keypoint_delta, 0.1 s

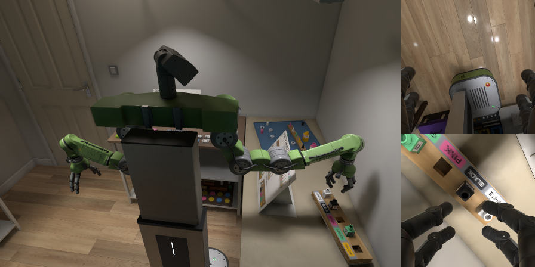R 612 875 856, 3 100 3, -73 1 68, 36, tips 18 -26 146, 18 26 147, -18 26 147, -18 -26 147. L -666 896 980, 0 100 0, 46 0 89, 126, tips 18 74 147, 18 -74 147, -18 -74 147, -18 74 147. Base. Camera 1061, -3 54 84, 100 5 0

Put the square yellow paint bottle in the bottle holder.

R498501566495500505502499499t500500500i500500500m500500500r500500500 L500500500500500500500500500 B500500500
